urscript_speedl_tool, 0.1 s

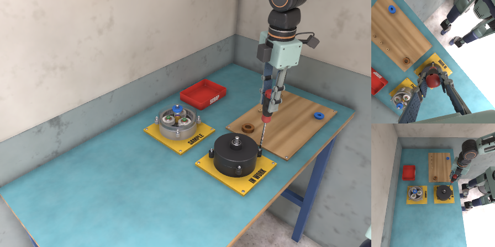R 223 484 743, -1 100 0, 33 0 -94, 31. Base. Camera 1583, -1 60 80, 100 1 0

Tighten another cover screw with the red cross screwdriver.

speedl(in_tool([0.004, -0.007, 0.003, -0.02, -0.02, -2.13]), a=5)
rq_move(255)
set_base([0.000, 0.000, 0.00])
